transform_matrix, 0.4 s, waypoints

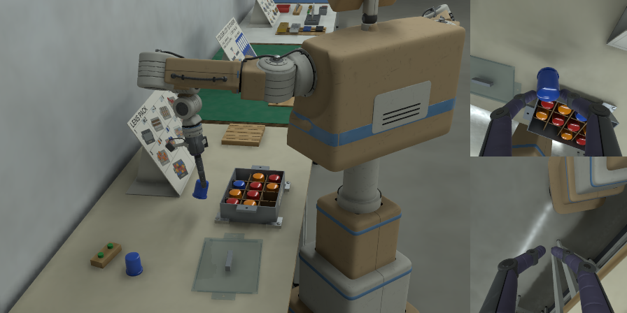R 250 -322 96, 0 1 -100, 21 98 1, 8, tips 0 -13 146, 0 12 146. L 291 366 129, -18 -4 -98, 92 -36 -15, 37, tips 0 27 146, 0 -27 146. Base. Camera -983 955 933, 78 -43 -46, -50 -86 -4
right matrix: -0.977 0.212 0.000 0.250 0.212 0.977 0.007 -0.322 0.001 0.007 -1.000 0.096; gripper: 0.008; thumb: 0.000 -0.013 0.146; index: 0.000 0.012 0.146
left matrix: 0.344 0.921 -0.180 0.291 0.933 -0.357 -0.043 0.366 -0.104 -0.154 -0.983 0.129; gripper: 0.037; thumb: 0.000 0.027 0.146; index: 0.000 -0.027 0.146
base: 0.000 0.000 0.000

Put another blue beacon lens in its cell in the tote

right matrix: -0.977 0.212 0.001 0.250 0.212 0.977 0.009 -0.322 0.001 0.009 -1.000 0.096; index: 0.000 0.012 0.147
left matrix: 0.692 0.638 -0.338 0.247 0.669 -0.743 -0.033 0.304 -0.272 -0.203 -0.941 0.140; gripper: 0.022; thumb: 0.000 0.024 0.146; index: 0.000 -0.025 0.147
base: -0.001 0.000 0.000
